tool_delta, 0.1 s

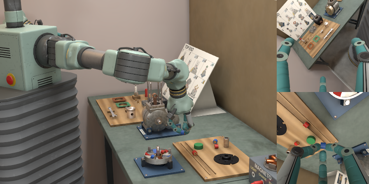R 142 579 1501, 14 96 23, -57 -11 82, 11, tips 0 -14 147, 12 8 147, -10 6 145. L -411 361 2029, 73 66 -16, -21 0 -98, 142, tips 0 82 147, 71 -41 147, -71 -41 147. Base. Camera 669, -1 28 96, 100 4 0

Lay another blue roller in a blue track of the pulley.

R571495482490507463489t500503499i498495498m500501500 L500500500500500500500 B500500500
